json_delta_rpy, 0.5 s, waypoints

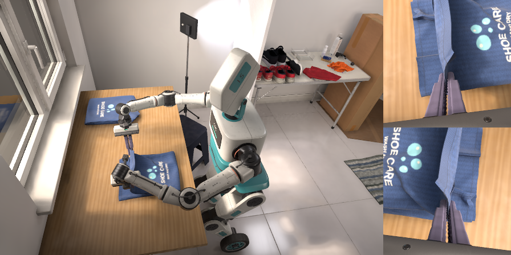R 586 -109 842, -6 38 -92, 100 -1 -7, 5. L 587 112 842, -7 -38 -92, -100 1 7, 4. Base. Camera 475 895 1951, -16 -71 -68, -98 18 5

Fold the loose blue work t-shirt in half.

{"right": {"position": {"x": 20.5, "y": -2.4, "z": -37.6}, "rotation": {"roll": -0.2, "pitch": 1.5, "yaw": 0.1}, "grip": 0.00}, "left": {"position": {"x": 20.5, "y": -2.7, "z": -37.4}, "rotation": {"roll": 0.2, "pitch": 1.2, "yaw": 0.4}, "grip": 0.00}, "base": {"forward": 0.1, "left": 0.0, "turn_left": 0.0}}
